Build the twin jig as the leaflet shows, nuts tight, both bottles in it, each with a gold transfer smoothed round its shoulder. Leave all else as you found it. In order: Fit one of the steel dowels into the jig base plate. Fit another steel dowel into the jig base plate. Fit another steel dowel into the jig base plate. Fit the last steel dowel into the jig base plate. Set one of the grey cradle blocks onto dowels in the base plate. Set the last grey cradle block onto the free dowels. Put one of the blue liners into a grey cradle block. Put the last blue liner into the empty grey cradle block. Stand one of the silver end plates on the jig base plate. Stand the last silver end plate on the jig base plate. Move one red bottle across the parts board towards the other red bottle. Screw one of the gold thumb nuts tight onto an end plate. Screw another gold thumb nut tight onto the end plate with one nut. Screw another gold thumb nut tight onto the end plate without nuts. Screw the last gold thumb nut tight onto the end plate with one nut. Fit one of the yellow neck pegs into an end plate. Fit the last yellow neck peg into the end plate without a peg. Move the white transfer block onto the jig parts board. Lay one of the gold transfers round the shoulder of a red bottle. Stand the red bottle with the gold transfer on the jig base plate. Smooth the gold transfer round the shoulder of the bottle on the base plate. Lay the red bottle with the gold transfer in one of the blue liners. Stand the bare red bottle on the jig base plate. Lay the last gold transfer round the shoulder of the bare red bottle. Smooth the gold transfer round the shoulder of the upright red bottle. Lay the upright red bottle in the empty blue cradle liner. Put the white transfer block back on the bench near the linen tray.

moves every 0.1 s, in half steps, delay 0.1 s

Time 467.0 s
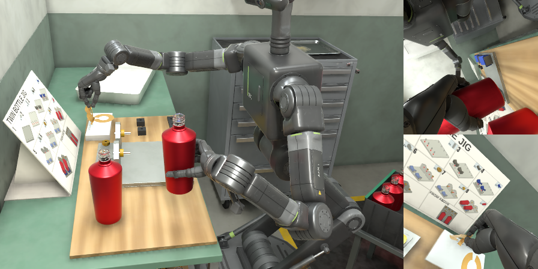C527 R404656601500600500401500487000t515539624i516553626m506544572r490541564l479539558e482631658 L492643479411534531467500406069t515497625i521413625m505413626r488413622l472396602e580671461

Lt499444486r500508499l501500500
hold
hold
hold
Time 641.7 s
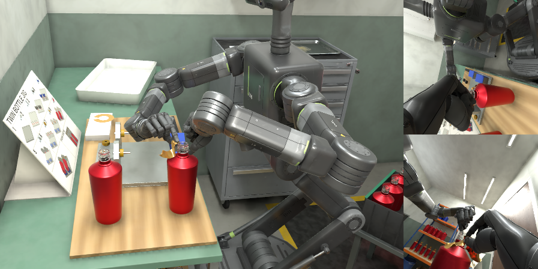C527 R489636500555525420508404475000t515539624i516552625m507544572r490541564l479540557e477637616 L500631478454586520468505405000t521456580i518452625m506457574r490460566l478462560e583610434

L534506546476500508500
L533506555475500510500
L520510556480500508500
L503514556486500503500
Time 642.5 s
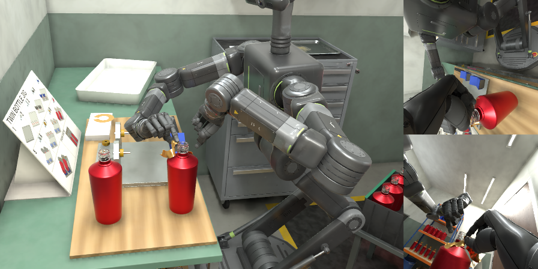C527 R489636500555525420508404475000t515539624i516552625m507544572r490541564l479540557e477637616 L503636497448585502468483407000t521456580i518452625m506457574r490460566l478462560e576611433

L489516519499502502500
L494516506
L497514501
L498510499
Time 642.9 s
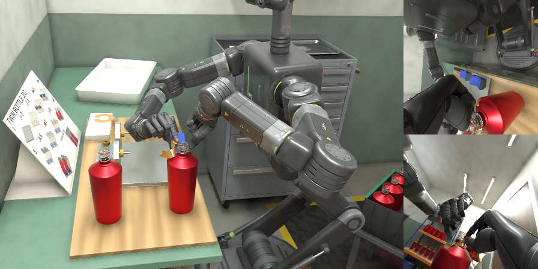C527 R489636500555525420508404475000t515539624i516552625m507544572r490541564l479540557e477637616 L500640500448585502468482407000t521456580i518452625m506457574r490460566l478462560e573613434

L498504499
L500502500
L501500503
hold
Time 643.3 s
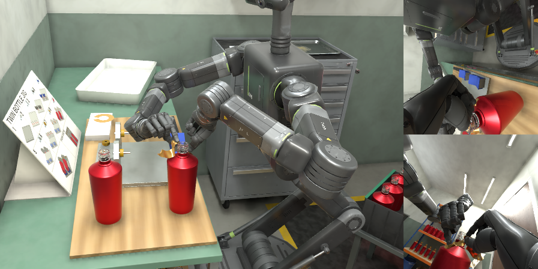C527 R489636500555525420508404475000t515539624i516552625m507544572r490541564l479540557e477637616 L500641500448585502468483407000t521456580i518452625m506457574r490460566l478462560e573613434

hold
hold
hold
hold
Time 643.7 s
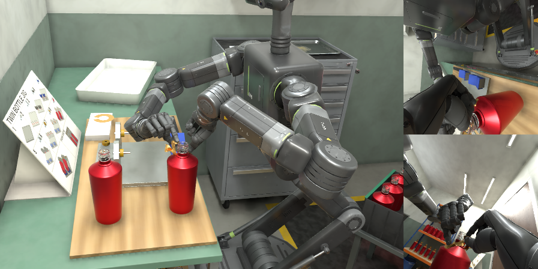C527 R489636500555525420508404475000t515539624i516552625m507544572r490541564l479540557e477637616 L500641500448585502468482407000t521456580i518452625m506457574r490460566l478462560e573613434

hold
hold
hold
hold
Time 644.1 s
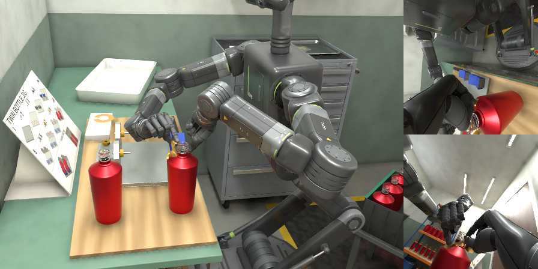C527 R489636500555525420508404475000t515539624i516552625m507544572r490541564l479540557e477637616 L500641500448585502468482407000t521456580i518452625m506457574r490460566l478462560e573613434

L501502503
L500504500
L501502498
L501498496
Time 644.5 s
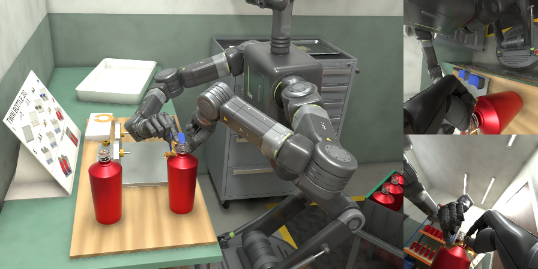C527 R489636500555525420508404475000t515539624i516552625m507544572r490541564l479540557e477637616 L500642500448585502467482407000t521456580i518452625m506457574r490460566l478462560e574613434

L501496496
L501496496
L501496496
L502496494i500502499
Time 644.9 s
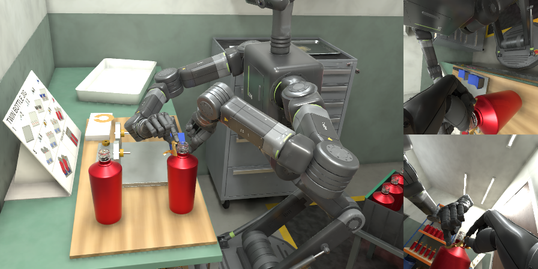C527 R489636500555525420508404475000t515539624i516552625m507544572r490541564l479540557e477637616 L500642499448585502468483407000t521456580i517451625m506457574r490460566l478462560e575613433

L502496494
L501494496
hold
Li499500500
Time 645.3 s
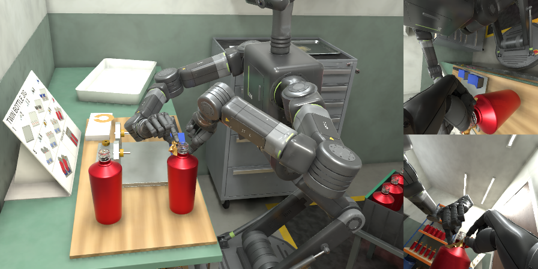C527 R489636500555525420508404475000t515539624i516552625m507544572r490541564l479540557e477637616 L500641497448585502468482407000t521456580i518454624m506457574r490460566l478462560e575613433

hold
Li499499500
Li499498501
hold
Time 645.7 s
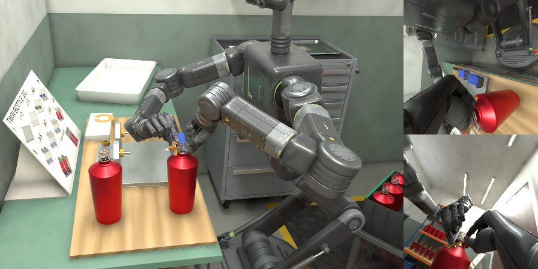C527 R489636500555525420508404475000t515539624i516552625m507544572r490541564l479540557e477637616 L500641497448585502468482407000t521456580i518455624m506457574r490460566l478462560e575613433

Li499497501
hold
hold
hold
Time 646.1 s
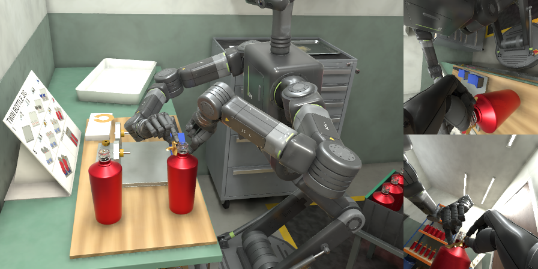C527 R489636500555525420508404475000t515539624i516552625m507544572r490541564l479540557e477637616 L500641497448585502468482407000t521456580i517451625m506457574r490460566l478462560e575613433

hold
L502494505
L502490507i500501500
L498490510
L493492512
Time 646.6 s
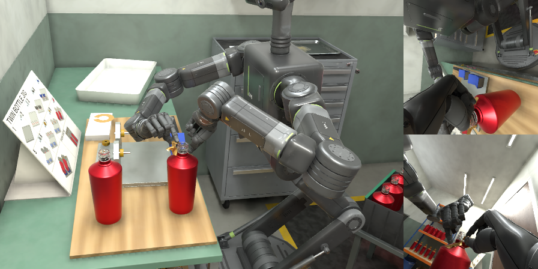C527 R489636500555525420508404475000t515539624i516552625m507544572r490541564l479540557e477637616 L500640498448585502468483407000t521456580i517452625m506457574r490460566l478462560e574613433

L492500510
L495506507
L501510504
L501508503
